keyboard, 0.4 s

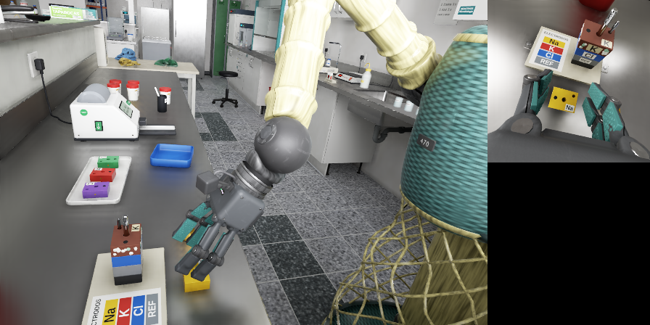R -54 349 390, -56 81 -15, -26 0 96, 66. Camera 413, 4 42 91, 100 -10 0

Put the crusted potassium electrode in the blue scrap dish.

> a10 r85 z6
